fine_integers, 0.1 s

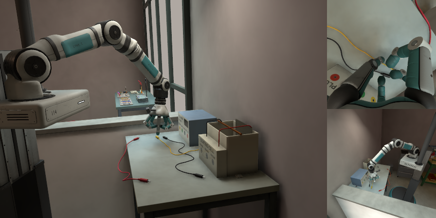R 384 509 65, -10 -20 -98, -18 97 -18, 20, tips 0 0 146, 26 -8 109, 16 22 108, -16 22 108, -25 -9 108. Base. Camera 649 -776 464, -17 96 -20, 99 16 -5
38424,50888,6524,2657,-30010,2838,1989,0,22,14631,2597,-829,10857,1570,2184,10849,-1575,2158,10832,-2547,-863,10827,0,0,0

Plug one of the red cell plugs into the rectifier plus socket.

37416,51145,7398,3858,-29951,2658,1969,0,15,14633,2625,-830,10847,1581,2198,10828,-1588,2196,10823,-2563,-877,10815,-13,0,-1
